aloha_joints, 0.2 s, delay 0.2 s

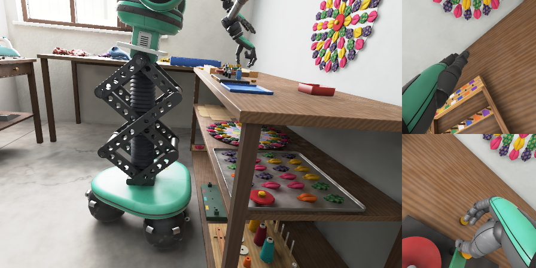R joints 105 8 -107 101 56 -77 101, 464 101 887, 0 0 -100, 100 2 0, 38, tips 19 19 125, 23 71 125, 6 72 125, -10 41 66, -21 39 60. L joints 18 126 -13 116 110 -40 21, 470 393 1053, 0 0 -100, -100 0 0, 29, tips 56 -104 74, 27 -143 97, 5 -153 102, -18 -145 97, -39 -121 88. Torso joints 231. Base. Camera 144 -1160 916, 10 94 -31, 99 -7 9
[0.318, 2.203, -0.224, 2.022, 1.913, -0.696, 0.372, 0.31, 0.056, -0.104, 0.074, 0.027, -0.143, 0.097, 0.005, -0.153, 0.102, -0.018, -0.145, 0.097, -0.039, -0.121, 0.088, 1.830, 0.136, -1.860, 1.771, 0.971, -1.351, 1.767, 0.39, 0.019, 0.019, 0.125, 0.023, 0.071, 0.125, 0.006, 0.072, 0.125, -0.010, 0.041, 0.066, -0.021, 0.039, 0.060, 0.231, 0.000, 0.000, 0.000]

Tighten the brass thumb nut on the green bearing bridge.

[0.320, 2.203, -0.225, 2.023, 1.913, -0.696, 0.372, 0.31, 0.056, -0.104, 0.074, 0.027, -0.144, 0.096, 0.005, -0.153, 0.102, -0.018, -0.145, 0.097, -0.040, -0.123, 0.085, 1.835, 0.212, -1.870, 1.830, 0.952, -1.339, 1.756, 0.30, 0.013, 0.026, 0.124, 0.023, 0.071, 0.125, 0.006, 0.072, 0.125, -0.010, 0.041, 0.065, -0.021, 0.039, 0.060, 0.231, 0.000, 0.000, 0.000]
